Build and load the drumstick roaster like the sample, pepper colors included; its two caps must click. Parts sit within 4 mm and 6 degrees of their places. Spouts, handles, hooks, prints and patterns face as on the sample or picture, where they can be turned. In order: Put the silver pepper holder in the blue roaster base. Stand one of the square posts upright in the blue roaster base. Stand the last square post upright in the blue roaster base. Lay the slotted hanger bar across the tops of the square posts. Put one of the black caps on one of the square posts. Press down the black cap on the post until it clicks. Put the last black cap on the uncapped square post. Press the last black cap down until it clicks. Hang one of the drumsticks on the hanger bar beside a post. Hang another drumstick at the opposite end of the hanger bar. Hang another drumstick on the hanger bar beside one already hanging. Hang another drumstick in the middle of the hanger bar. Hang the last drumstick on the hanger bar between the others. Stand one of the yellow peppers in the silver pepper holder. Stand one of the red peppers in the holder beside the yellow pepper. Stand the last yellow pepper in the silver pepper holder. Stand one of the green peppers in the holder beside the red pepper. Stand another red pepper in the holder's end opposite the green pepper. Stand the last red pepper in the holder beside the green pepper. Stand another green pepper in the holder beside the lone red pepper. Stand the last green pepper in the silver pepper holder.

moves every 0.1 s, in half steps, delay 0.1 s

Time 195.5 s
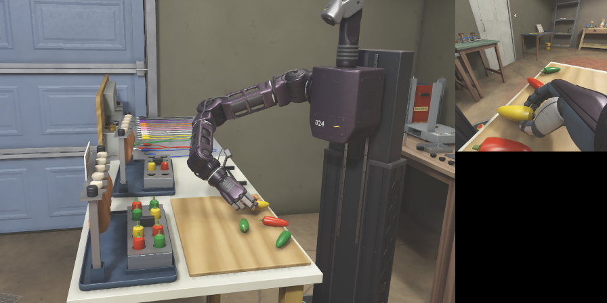C515 R519619554558577527542500409022t512521605i520555606m506555605r492534553l482533547e488564625

R433438593485516529500
R423454607483520540500t502507499i499496499r500501498
R418466614483522546500i499495499m499497499l500500499
R416472614483524548500
R417474616485524550500t501507498r500501499
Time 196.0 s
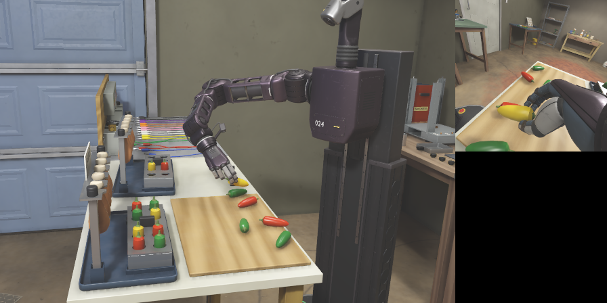C515 R499609579532594506525498403021t513521605i520555606m505554605r492535551l482534546e496550659

R416476614487524549500m500498499
R418478614492522551500
R416478612494524550500
R418478610494524550500e583474567
R416480610496524550500
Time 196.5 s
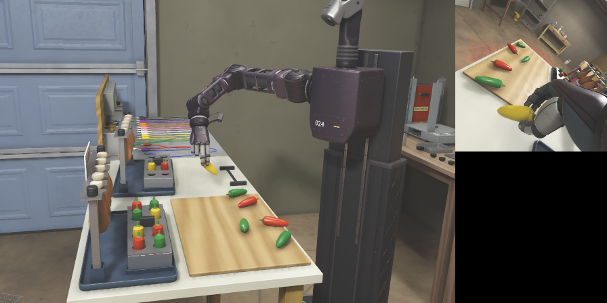C515 R476603608489599495506496400021t512521604i520555606m505554605r492535550l482534546e517540681

R418482610498522551500
R416482610500524551500
R415480608502524553500
R417482608504524550500
R420494601505522546500
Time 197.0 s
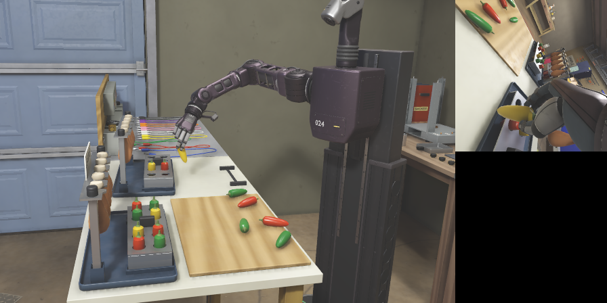C515 R456598633451587500490494401021t512521604i520555606m505554605r492535550l482534546e532539690

R430508589503518538500
R452526558503510524500
R475534529
R491524506503502504500
hold
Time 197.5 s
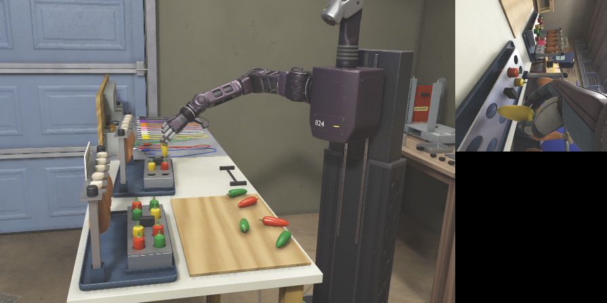C515 R443602650434574507481493402021t512521604i520555606m505554605r492535550l482534546e533548690

hold
hold
R502502498
R502518498
R501534496498500500500
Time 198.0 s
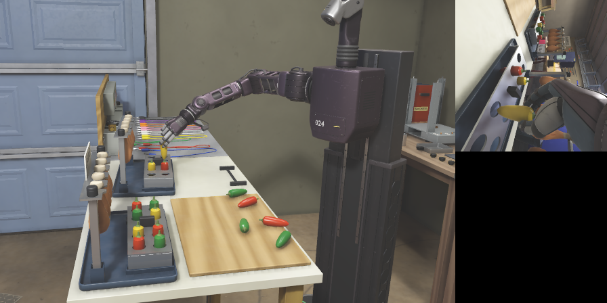C515 R443605650433574508480494402021t512521604i520555606m505554605r492535550l482534546e533548690

R501546496
R501552496
R502546498
R502534498
R502518498
